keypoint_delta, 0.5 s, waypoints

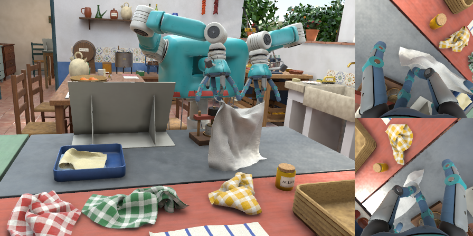R 147 198 998, 8 96 -25, -32 27 91, 0, tips 0 -2 121, 75 0 122, 0 6 125, -75 0 122. L 316 214 1105, 5 96 -28, 18 -29 -94, 0, tips 0 4 122, 75 0 122, 0 -4 127, -81 0 120. Base. Camera 452, 1 26 96, 100 -4 0

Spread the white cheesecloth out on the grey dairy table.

R490469510499499495501499495t500524479i501500500m500458455r500500500 L536460487505490477504494476t500472475i500500500m500548453r495500497
